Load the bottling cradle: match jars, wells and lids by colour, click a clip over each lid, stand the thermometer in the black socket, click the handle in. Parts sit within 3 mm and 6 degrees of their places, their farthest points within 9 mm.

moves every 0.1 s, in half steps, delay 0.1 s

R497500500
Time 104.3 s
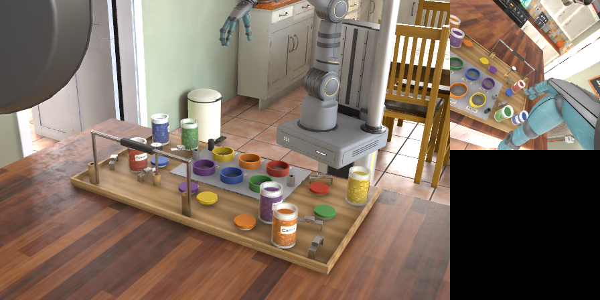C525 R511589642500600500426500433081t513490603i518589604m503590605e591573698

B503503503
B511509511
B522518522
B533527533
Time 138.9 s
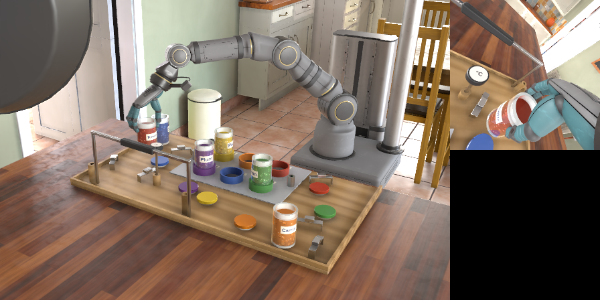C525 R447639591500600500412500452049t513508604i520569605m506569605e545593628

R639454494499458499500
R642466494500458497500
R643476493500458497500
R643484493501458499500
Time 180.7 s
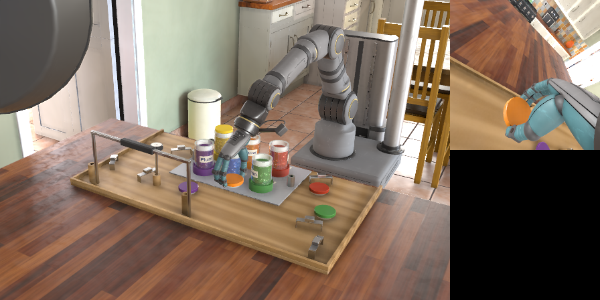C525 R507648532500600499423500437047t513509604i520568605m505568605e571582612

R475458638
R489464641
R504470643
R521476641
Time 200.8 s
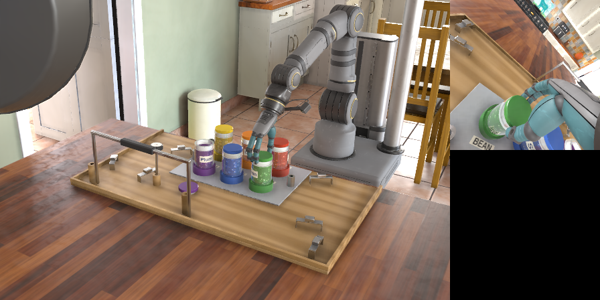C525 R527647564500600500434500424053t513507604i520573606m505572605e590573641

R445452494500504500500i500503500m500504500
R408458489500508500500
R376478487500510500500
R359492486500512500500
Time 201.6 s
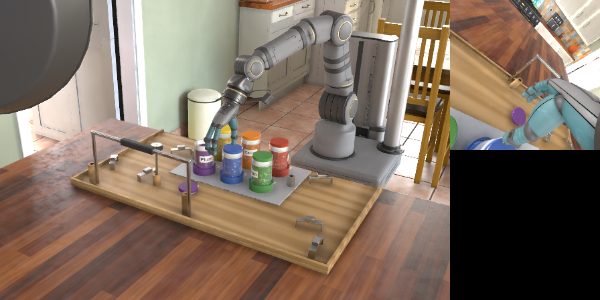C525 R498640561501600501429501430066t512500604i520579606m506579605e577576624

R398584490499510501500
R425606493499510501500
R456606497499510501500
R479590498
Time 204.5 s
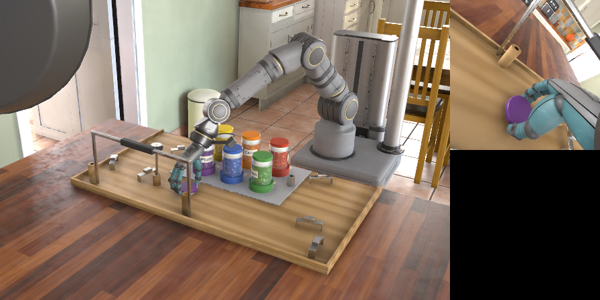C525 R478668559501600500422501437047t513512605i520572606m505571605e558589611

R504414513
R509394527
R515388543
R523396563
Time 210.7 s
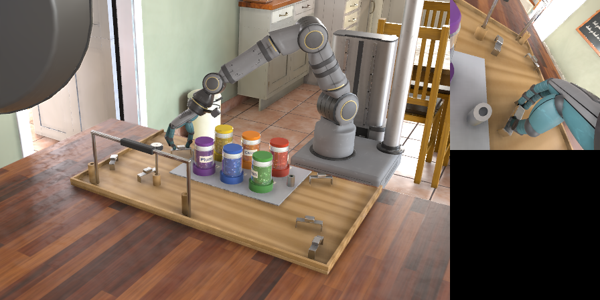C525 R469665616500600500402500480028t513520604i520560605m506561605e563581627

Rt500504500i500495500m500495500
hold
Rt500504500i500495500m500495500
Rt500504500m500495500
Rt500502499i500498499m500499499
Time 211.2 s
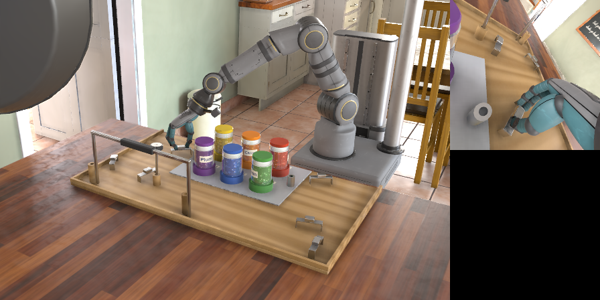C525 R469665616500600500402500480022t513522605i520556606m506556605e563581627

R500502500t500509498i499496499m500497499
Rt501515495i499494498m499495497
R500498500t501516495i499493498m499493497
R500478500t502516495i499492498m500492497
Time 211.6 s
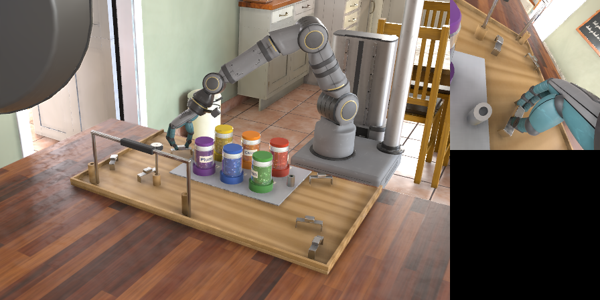C525 R469665616500600500402500480020t513523604i520555605m506556605e563581627

R504452502
R514416506
R529392511
R546386517
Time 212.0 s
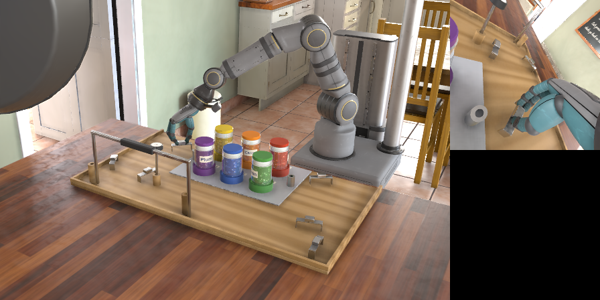C525 R469661616500600500402500480018t513524604i520555605m506555605e566579628

R561396519501502499500
R564420517501512499500
R563444510500524497500
R559462502500536497500
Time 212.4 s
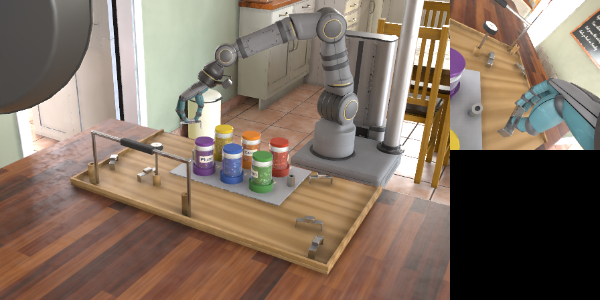C525 R478642619500600500402500481018t513524604i520555605m506555605e578574634

R557472497501544499500
R556476489500548500500
R553478484501550501500
R550480478500552500500
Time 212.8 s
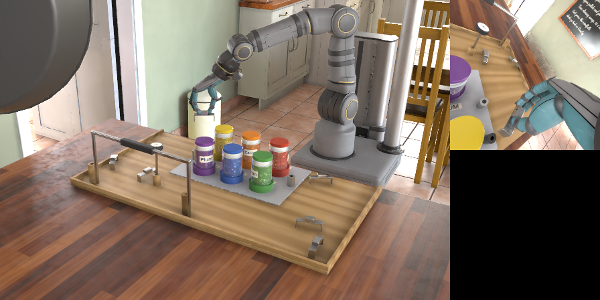C525 R488637619501600500400501502018t513524604i520555605m506555605e587573641

R551486472500552500500
R548492467500552500500
R545500464501550501500
R537514466501544501500
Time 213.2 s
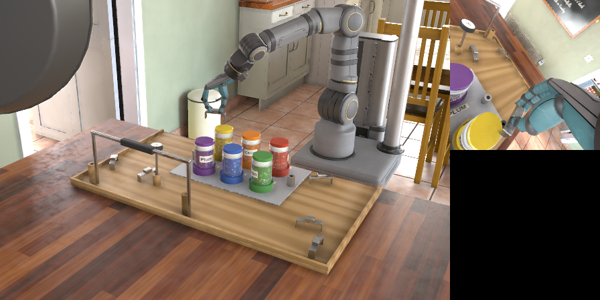C525 R496634615501600499404501529018t513524604i520555605m506555605e591573643

R527524473500536500500
R515522481500524500500
R506514489
hold
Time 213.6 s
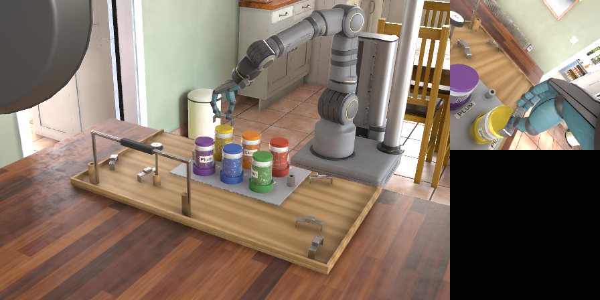C525 R501637610500600500413500549018t513524604i520555605m506555605e590573641

hold
hold
R500502500497502503500
R501504499496502504500
R503510500496502504500
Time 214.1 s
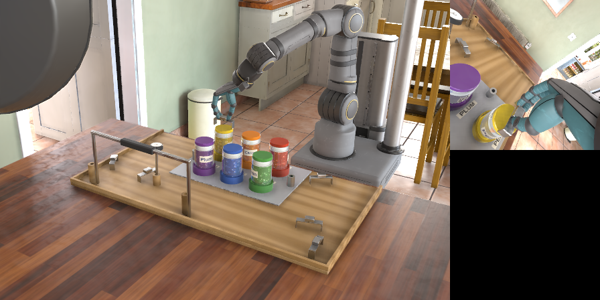C525 R501638610500600500414500551018t513524604i520555605m506555605e590573640

R501514499
R500520500
R499522499
R499526499
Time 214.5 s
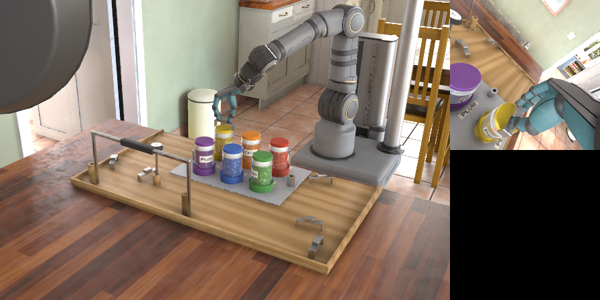C525 R502639610498600498415499552018t513524604i520555605m506555605e590573641

R499526499
R499524499
R497522500
R500522500
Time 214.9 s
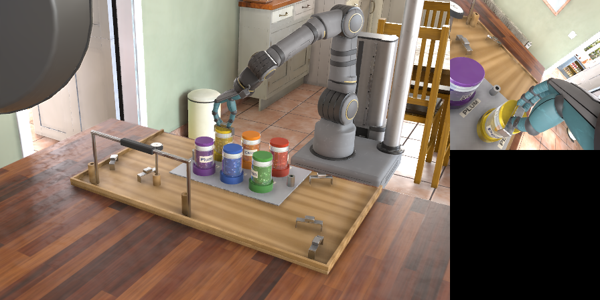C525 R502643610498600498415499552018t513524604i520555605m506555605e590573640

R500526500
hold
hold
R499516499
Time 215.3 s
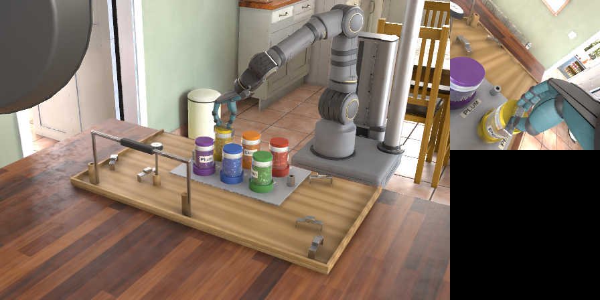C525 R502644610497600497415499552018t513524604i520555605m506555605e589573640

R500506500
R500496500
R500488500
R500486500
hold
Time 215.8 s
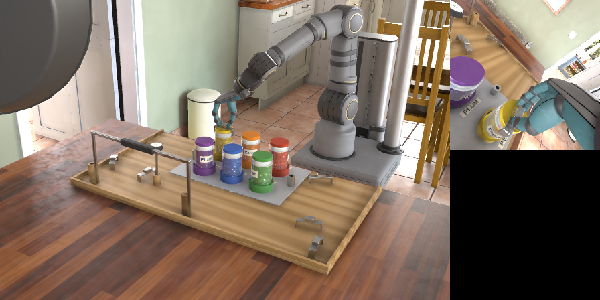C525 R502644610498600498415499552018t513524604i520555605m506555605e590573640

hold
hold
hold
R497504500t501511497i499494498m499494498
R497510500t500504499i500498499m500498499
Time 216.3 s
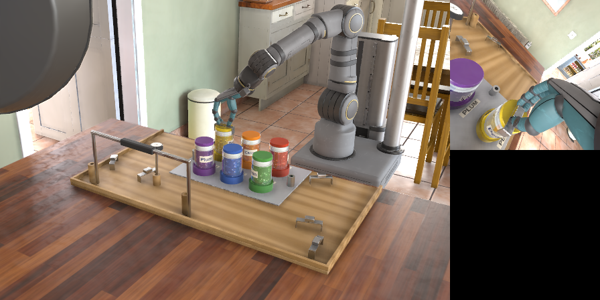C525 R502642610498600498415499552018t513524604i520555605m506555605e590573640

R499512499t500499500i500501500m500501500
Rt500499500i500501500
Rt500499500i500502500m500502500
R499498501t500498500i500503500m500502500
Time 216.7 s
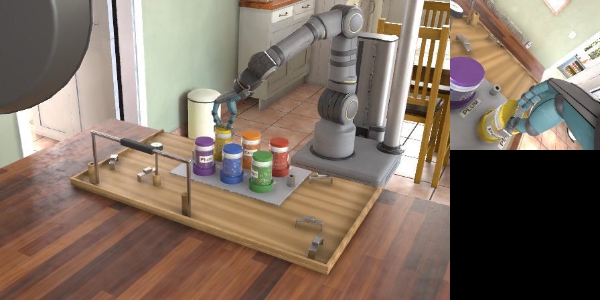C525 R502644610498600498415499552022t513522604i520556605m506557605e590573640

R495480507500498500500t500494500i500506500m500506500
R489462518500492500500t500492500i500506500m500506500
R471462548501480499500t500495500
R453478582501466499500
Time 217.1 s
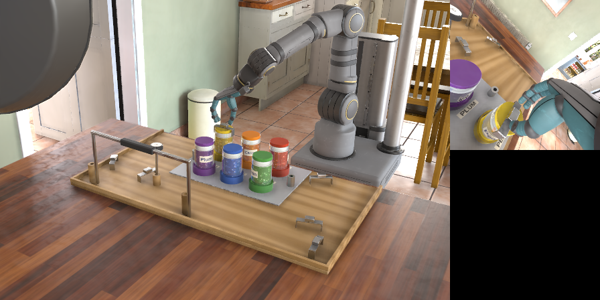C525 R501640611498600498413499550034t513516604i520563605m506563605e590573641

R441510607503458497500m499501500
R437540612501452499500
R445574600503452500500
R456596579503452500500
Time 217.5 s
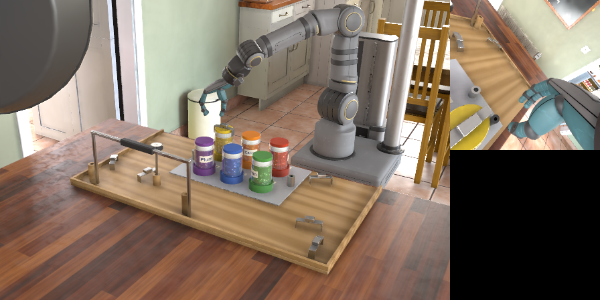C525 R492642627500600498404501529036t513515604i520564605m505564605e591573643

R471598551503462500500
R483584529504472502500
R491554514
hold
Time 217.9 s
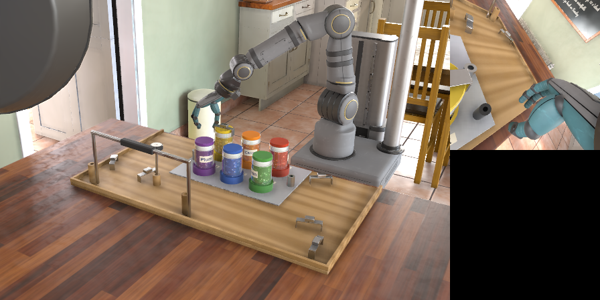C525 R488655635501600499401501511036t513515604i520564605m505564605e584573640

hold
R500502500500498500500
hold
hold
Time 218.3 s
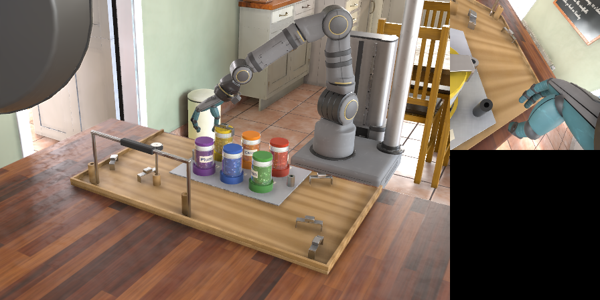C525 R487659636500600500400500507036t513515604i520564605m505564605e582574638

hold
hold
R485498478500492500500
R469494455500482500500
R447492421500468500500
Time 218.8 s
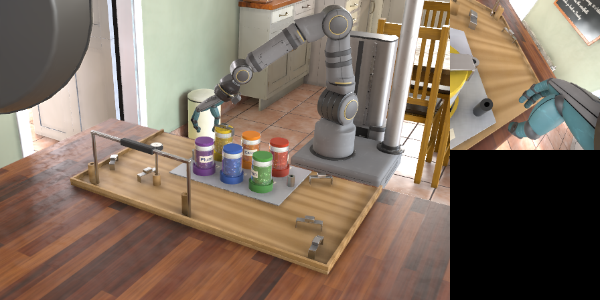C525 R487659636500600500400500506036t513515604i520564605m505564605e582574638

R432488397500458500500
R423486381500452500500
R419486374500448500500
R416486371499448501500
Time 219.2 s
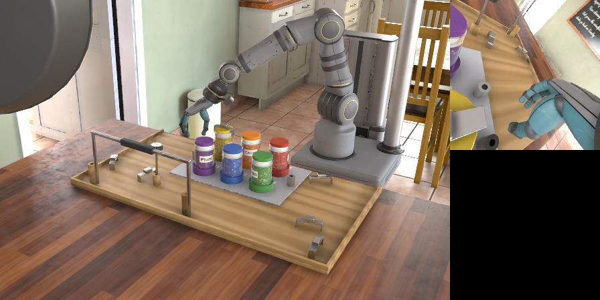C525 R478657622500600501401501487036t513515604i520564605m505564605e574576632

R416486371499446501500
R416488371499448501500
R416490371499448501500
R416498373499448501500
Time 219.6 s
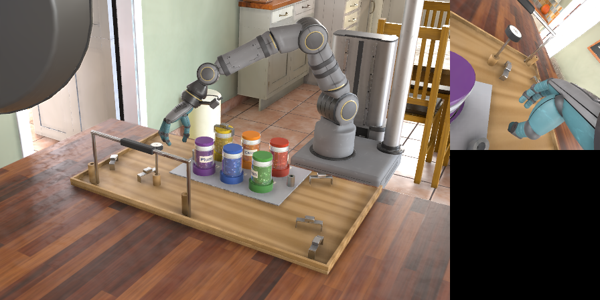C525 R466655604500600501407501462036t513515604i520564605m505564605e560582625

R420506378499450501500
R435522400499458501500
R452530427499468501500
R473528459
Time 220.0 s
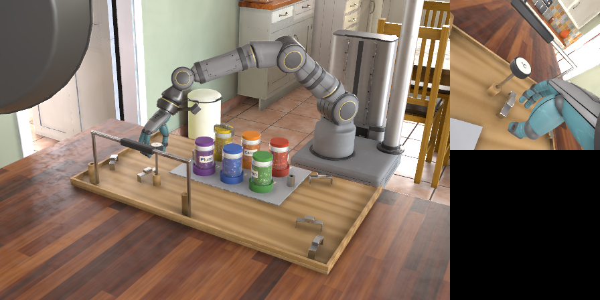C525 R453655584500600501422501438036t513515604i520564605m505564605e545596620

hold
R496506493
R499500499500498500500
hold
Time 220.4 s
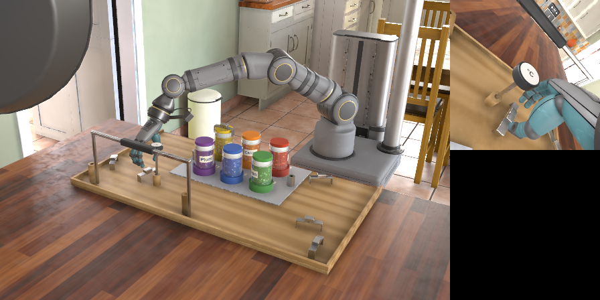C525 R449659577500600500429500430036t513515604i520564605m505564605e540603619

hold
hold
R499512499
R497526497t500503500i500497500m500497500
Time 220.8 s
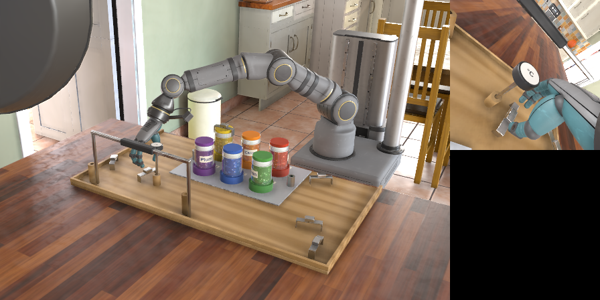C525 R449659577500600500429500429036t513515604i520564605m505564605e540603619

R497534497500498500500i500498500m500499500
R497532497t500508499i499496499m500496499
R499522499t500501500i500499500m500499500
R500512500t500506499i500496499m500496499
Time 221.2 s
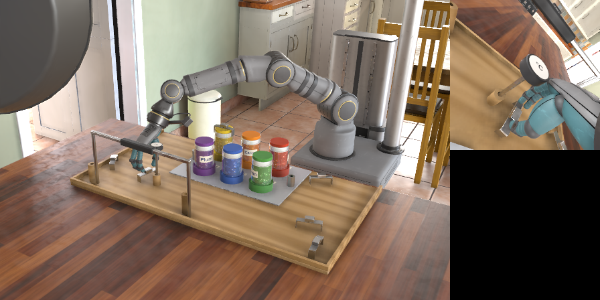C525 R448663576500600500430500429030t513519604i520561605m505562605e539604619

Rt500498501i500500501m500500501
Rt500500501i500499501m500499501
Rt500502501i500497501m500496501
Rt500504500i500495500m500495500
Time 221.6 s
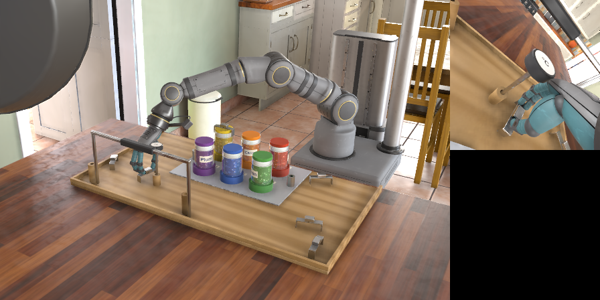C525 R448665576500600500430500429027t513520604i520559605m505560605e539605619

Rt500505500i500494500m500494500
Rt499500500i500493500m500494500
Rt500504499i500497499m500498499
Rt501512497i499496498m500497498
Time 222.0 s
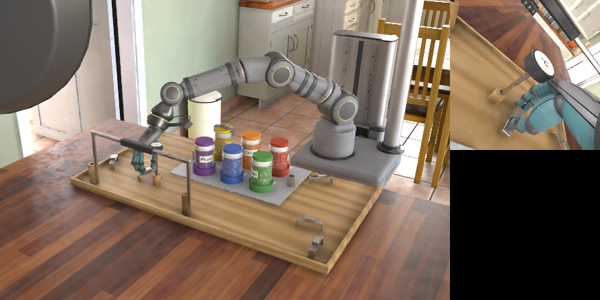C525 R448664576500600500430500429020t513521605i520554606m505555606e539605619

Rt502519494i499495497m500495497
R500498500i499493497m500494497
R501480501t502517495i499491498m500492497
R504454504
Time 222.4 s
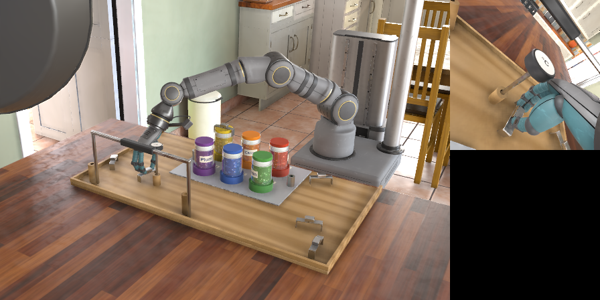C525 R448665576500600500430500429018t513524604i520555605m505555605e539605619

R512418513
R523396525
R539388540
R553398552
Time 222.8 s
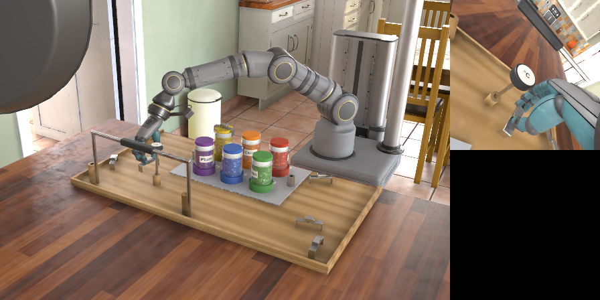C525 R450655578500600500430500429018t513524604i521554606m506555605e541601620

R557420550500504500500
R555444542501508499500
R546464529501520499500
R539476521500532497500
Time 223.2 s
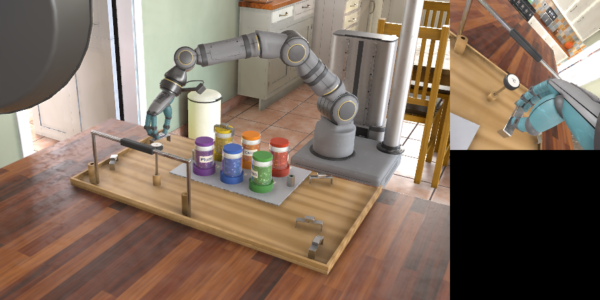C525 R458641586500600500429500430018t513524604i521554606m506555605e551589624

R536482516499542499500
R535486514500548500500
R535488508500550500500
R535488508500550500500
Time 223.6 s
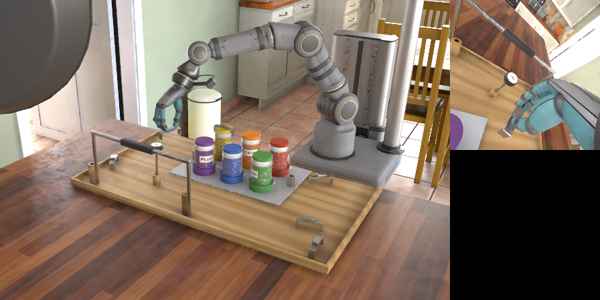C525 R464637589500600500416500445018t513524604i521554606m506555605e560583625

R535488506500550500500
R537488504500550500500
R537490501500550500500
R537492499501550499500
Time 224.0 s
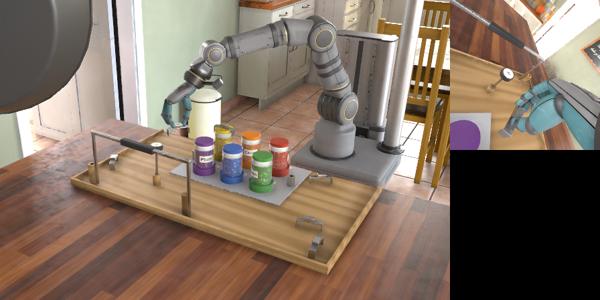C525 R469636590500600500406500467018t513524604i521554606m506555605e568579624

R537494499501550499500
R537492496500550500500
R536494494500550500500
R536494492500550500500
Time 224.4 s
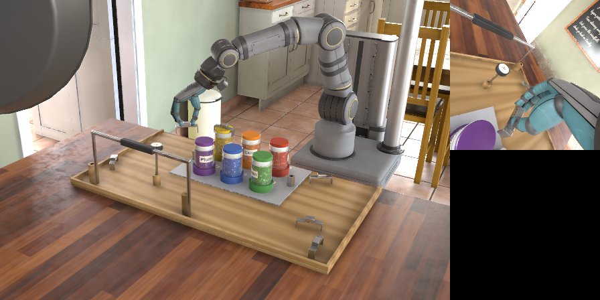C525 R476635590501600500400501497018t513524604i521554606m506555605e574577623

R536498492500550500500
R536500489501550501500e517502477
R534504490501550501500t503517495i498491497
R533508489501548501500
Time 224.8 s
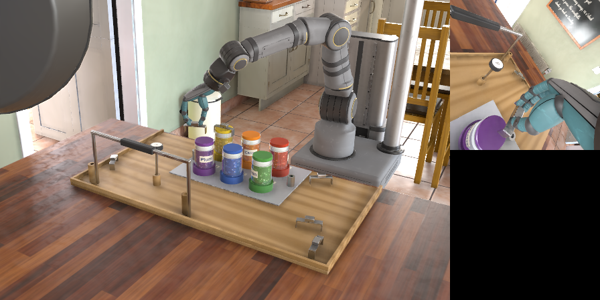C525 R482634589500600500403500524018t513524604i521554606m506555605e577577621

R527516488500542500500
R522524491500534500500
R513520493
hold
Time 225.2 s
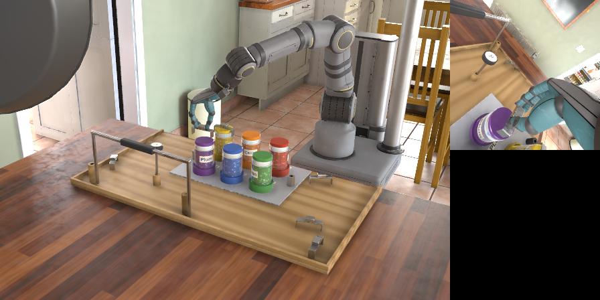C525 R486636587500600500411500545018t514524604i520554606m506554605e578578616

R501504499500504500500
hold
hold
hold
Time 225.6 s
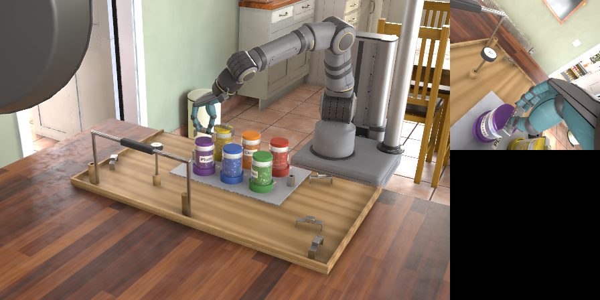C525 R487638587500600500414500551018t514524604i520554606m506554605e578579615

R500500500497498500500
R500502500496496501500
R501508501
R501512501
R500518500
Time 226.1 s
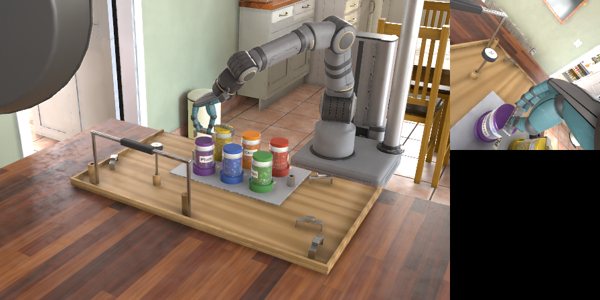C525 R488638587499600499413500550018t514524604i520554606m506554605e579578616

R499522499
R499526499
R499526499
R500524500
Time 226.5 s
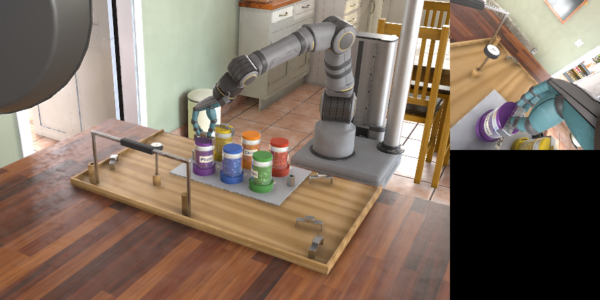C525 R488641587499600498413500550018t514524604i520554606m506554605e579578616

R500522500
R500520500
R499524501500500500500t501516495
R499524501
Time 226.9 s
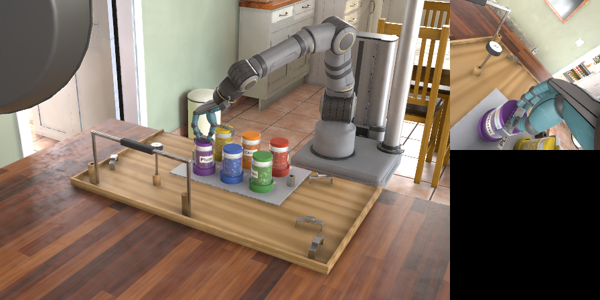C525 R488644587499600498413500549018t514523604i520554605m506554605e578579615

hold
R499516499
R500506500
R500496500
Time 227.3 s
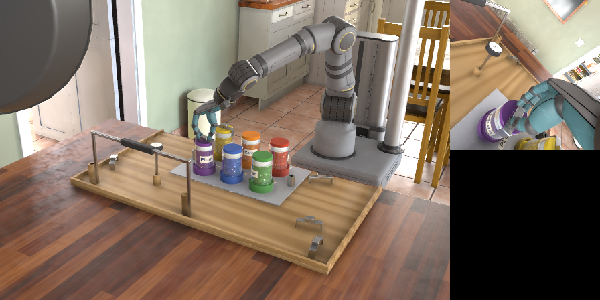C525 R488644587498600497413500549018t514523604i520554605m506554605e579578615

R500486500
R500484500
hold
hold
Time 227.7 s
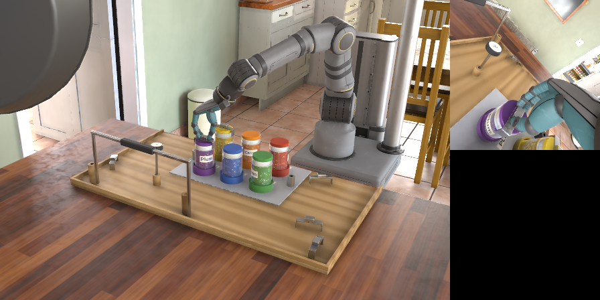C525 R488643587499600498413500549018t514523604i520554605m506554605e579578616

hold
hold
R497504500t501515496i499492498
R497510500t500507498i500496499m500497499
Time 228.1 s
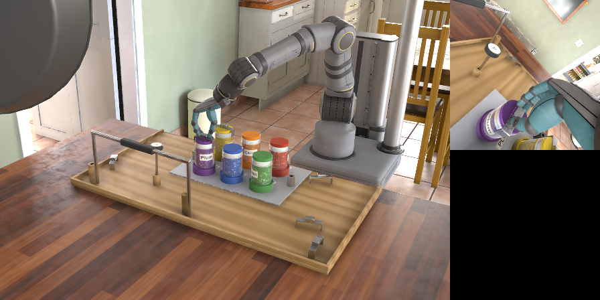C525 R488642587499600498413500549018t514523604i520554605m506554605e579578616

R500512500t500499500i500501500m500501500
R500506500t500499500
Rt500499500i500502500m500502500
R500496500t500498500i500502500m500502500
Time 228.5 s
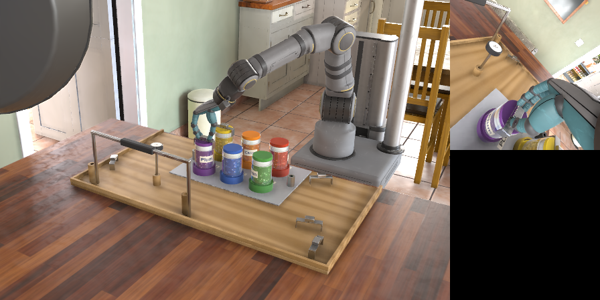C525 R488643587499600498413500550022t514521604i520556606m506555605e579578615

R507478499500498500500t500496500i500504500m500504500
R519456496500494500500t500493500i500507500m500507500
R556448489500488500500t499495500
R594452484501482499500
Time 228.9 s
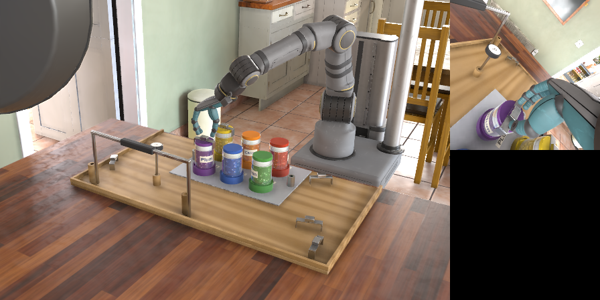C525 R489640586499600498412500548032t514516604i520561606m506561605e579578617

R627470478501480499500
R641486476501478499500
R647500473501476499500
R648510475501476499500
